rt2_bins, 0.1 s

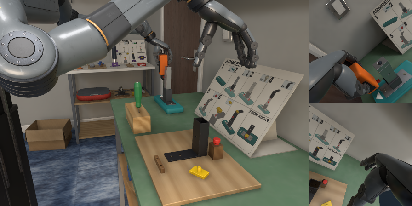R 588 -147 323, 0 0 -100, 100 0 0, 96, tips 17 -13 122, 29 106 124, 6 107 125, -18 107 121. L 501 529 224, 4 -2 -100, -99 -11 -4, 35, tips 20 -21 123, 26 -73 125, 6 -72 124, -14 -43 56. Camera 405 -678 400, 4 95 -32, 100 -4 -1

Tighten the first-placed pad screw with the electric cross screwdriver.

0 128 128 128 128 128 128 0 128 128 128 128 128 128 128 128 128 128 128 128 128 128 128 128 128 128 202 128 128 128 128 128 128 128 128 128 128 128 128
